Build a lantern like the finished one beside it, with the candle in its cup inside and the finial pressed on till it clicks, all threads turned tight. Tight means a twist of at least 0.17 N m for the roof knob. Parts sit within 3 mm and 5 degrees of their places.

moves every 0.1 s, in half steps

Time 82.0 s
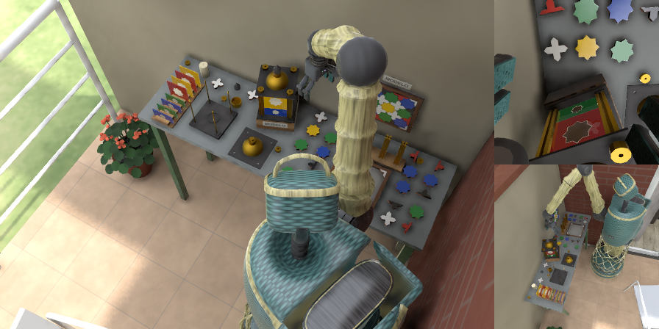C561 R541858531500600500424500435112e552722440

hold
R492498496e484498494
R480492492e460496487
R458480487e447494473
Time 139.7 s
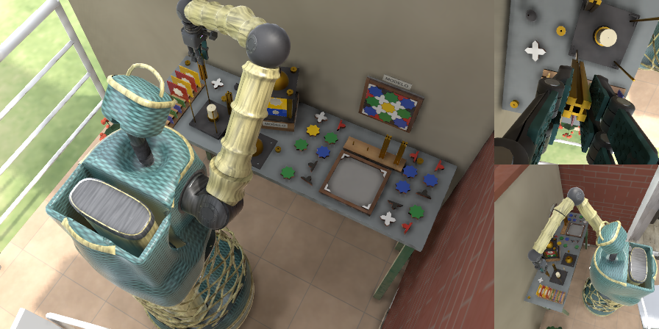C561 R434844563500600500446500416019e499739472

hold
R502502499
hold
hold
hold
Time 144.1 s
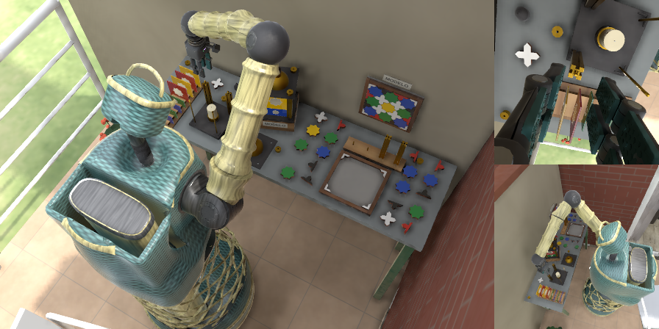C561 R435860562499600500446500416034e499743478

R508394497e513476452
R524406489e522480450
R544420481e534484446
R569446471e550490441
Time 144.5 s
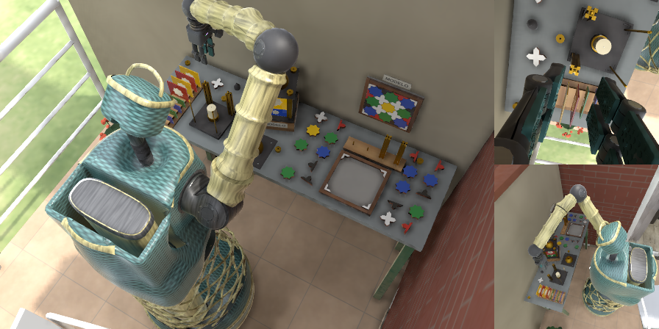C561 R442837559499600500446500416034e504738466

R589470464e562498436
R598490459499498498500e566506435
R601500457e566510435
R601502457e567514433
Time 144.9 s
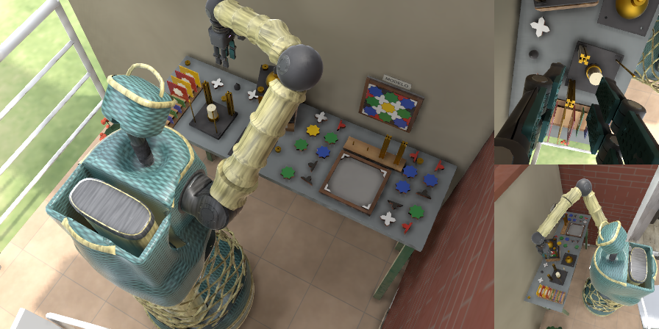C561 R463834550499600500447500415034e518739452

R602504456e564516432
R602504456e561518432
R601504457e558522432
R598504456499498498500e555524431
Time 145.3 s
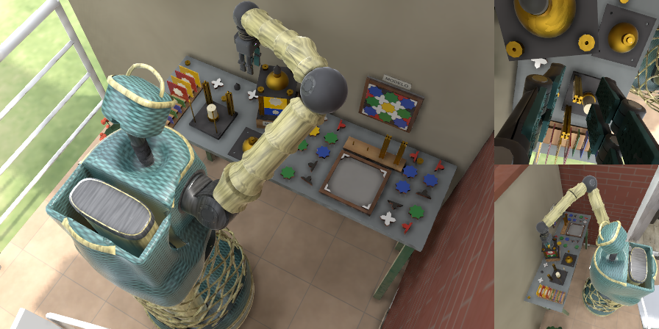C561 R485835541499600500447500415034e532744437

R601504457e555528431
R602504458e553530431
R601504457e548532432
R601504457e545534432
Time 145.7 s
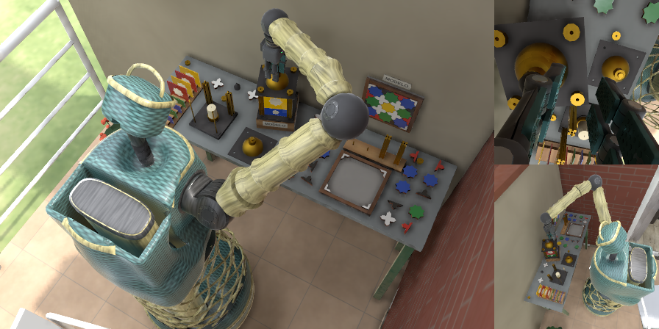C561 R507835531499600500448500415034e544751422

R601504457e542536434
R600504460e540538434
R602504458500498497500e536540436
R601504457e533540439
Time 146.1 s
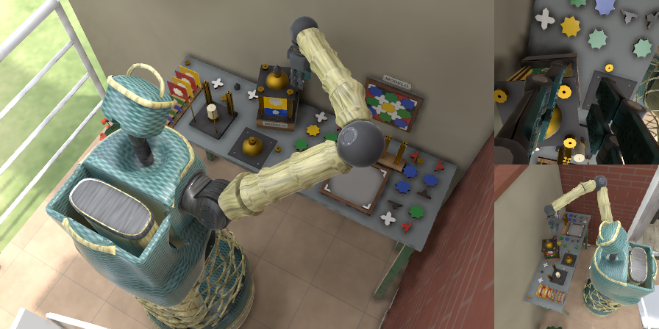C561 R529835522499600501448500414034e553759407

R601502457e532540440
R601502457499500498500e528542442
R602504458e525544448
R602504458e522542450
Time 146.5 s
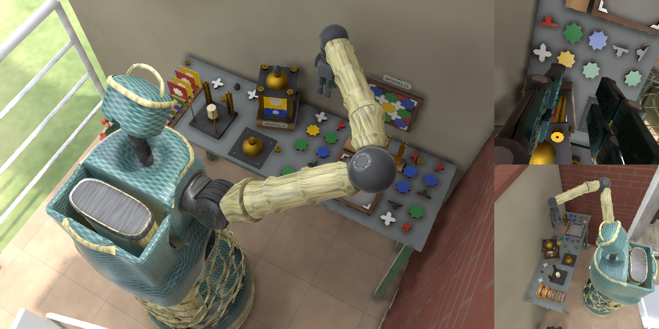C561 R551836512499600500449500414034e560769394

R602502458e531558453
R601502457499498498500e540574456
R604504457e532568460
R603504460
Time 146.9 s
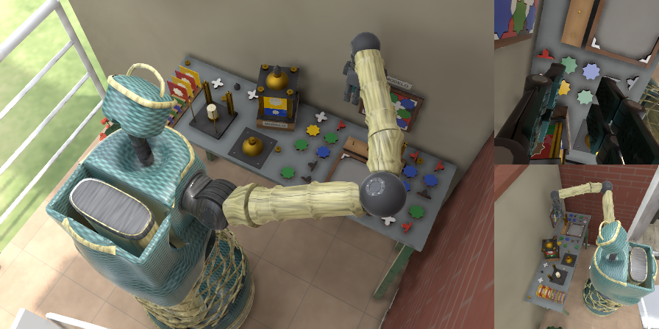C561 R573836503499600500449500414034e567783384

R600502460
R599502458
R599506458e510536474
R590522463500498497500e512538480
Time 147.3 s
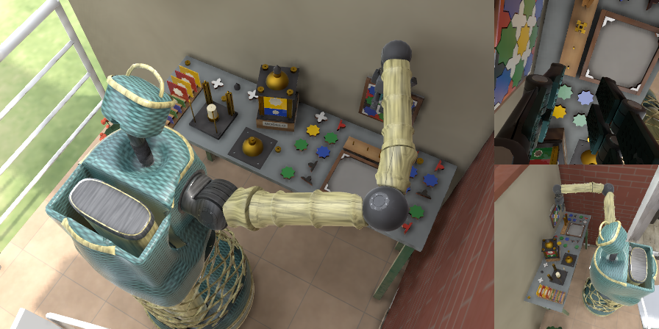C561 R594837494499600501450500414034e569791377

R579540468e512538483
R556560477e513536490
R535574486e513538490
R516584495e512536493
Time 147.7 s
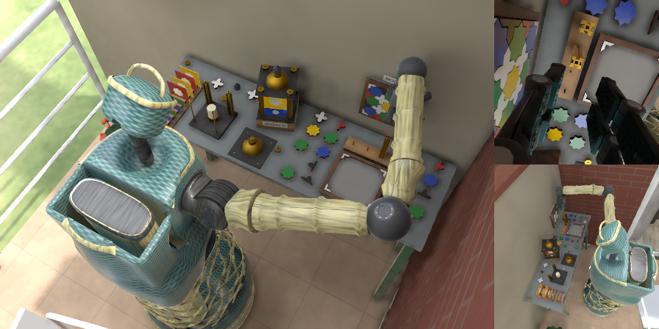C561 R606850489499600500450500413034e572800374

R506588498e509532493
R500588500e510532497
R498584501e509530498
R498568501e507522499
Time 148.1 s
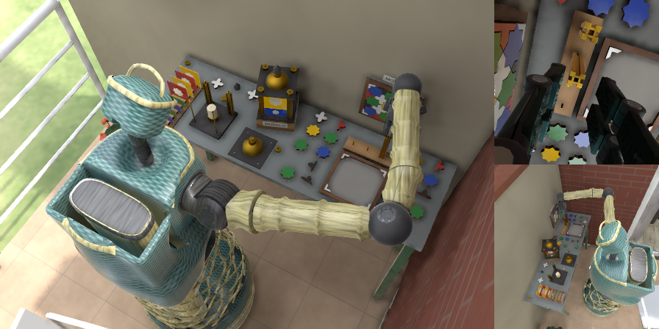C561 R606869489500600500450500413034e574806373

R498546501e504516499
R497522500
hold
hold
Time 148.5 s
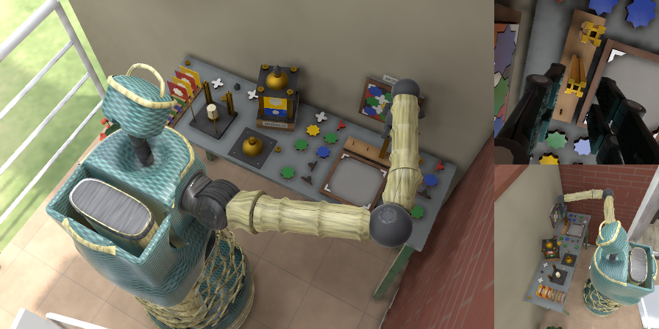C561 R606873489500600500450500413034e575809373

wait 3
R497500502
R497498502
hold
hold
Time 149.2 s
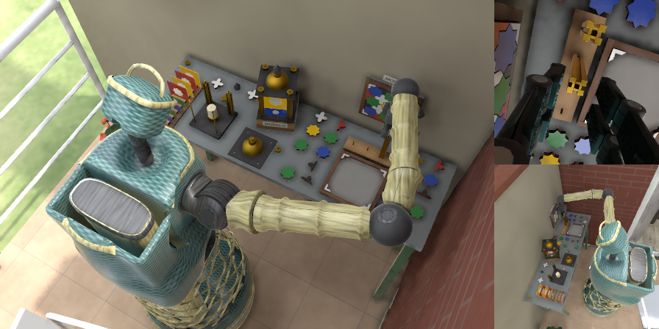C561 R606873489500600500450500413034e575808373

hold
R497512500
R497522500500498500500
R497532500
R498534501
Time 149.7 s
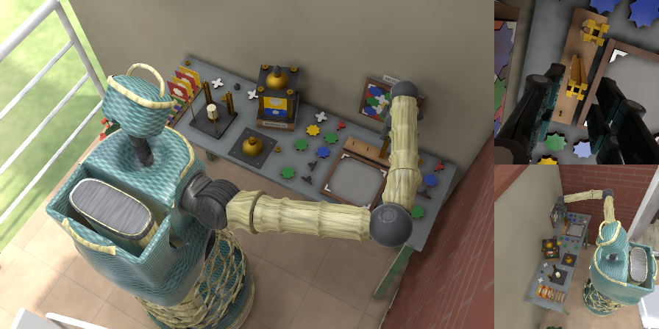C561 R606877489500600500451500413034e575809373

R498534501
R498532501
R497528500
R497522500
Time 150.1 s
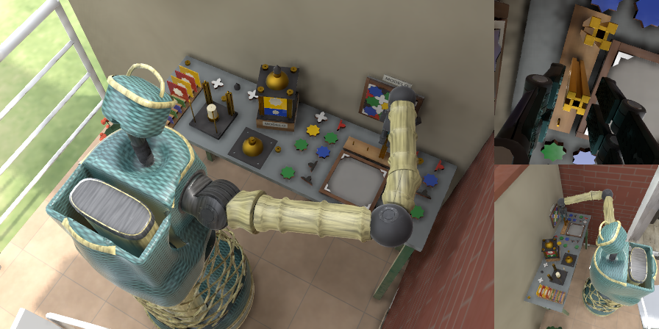C561 R606884489500600500451500413034e576811373

R497514500
hold
hold
R498500501500500500475
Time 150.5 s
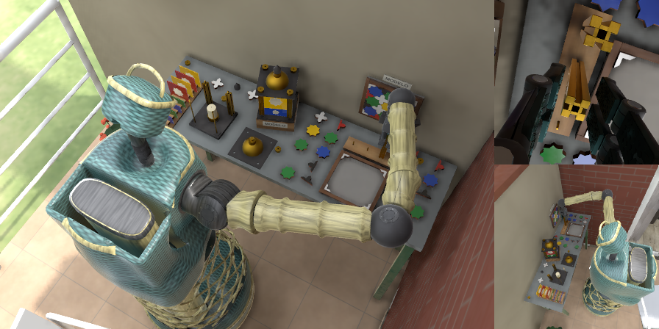C561 R606885489500600500451500413034e576811373

hold
hold
hold
hold
hold
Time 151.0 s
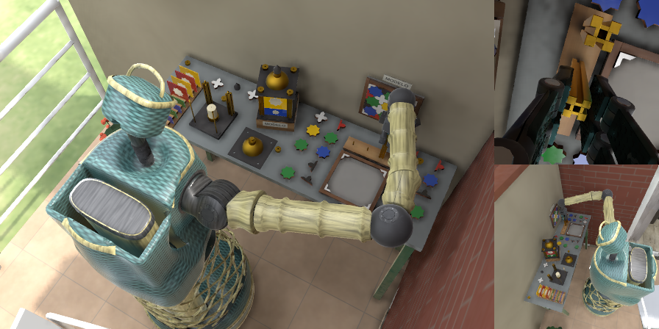C561 R606885489500600500451500413019e576811373

R497486500
R497470500e499498498
R498450501e498492497
R496436501e495484497
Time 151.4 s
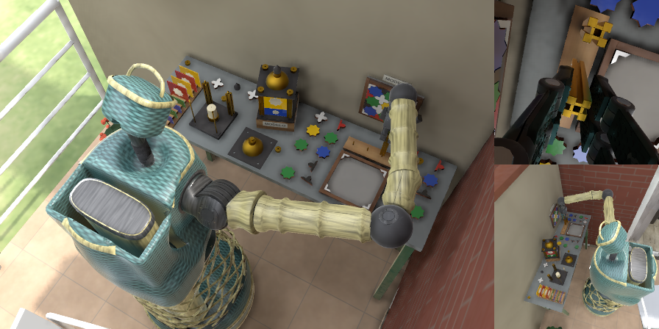C561 R606877489500600501451500413019e575810373

R482420504e492474499
R465412507e490468500
R438422515e491468505
R416442520
